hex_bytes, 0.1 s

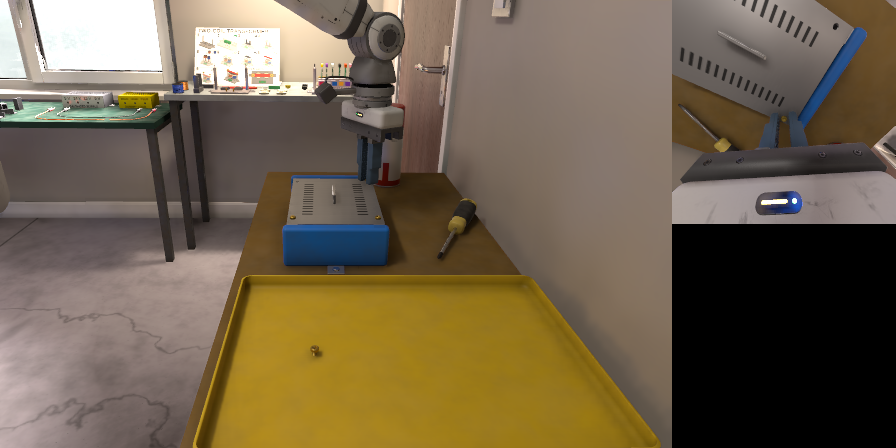R 60 260 779, -1 100 0, -55 0 83, 13. Camera 332, 1 41 91, 100 -2 0

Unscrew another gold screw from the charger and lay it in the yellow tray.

8078058097FF801AA7E0A
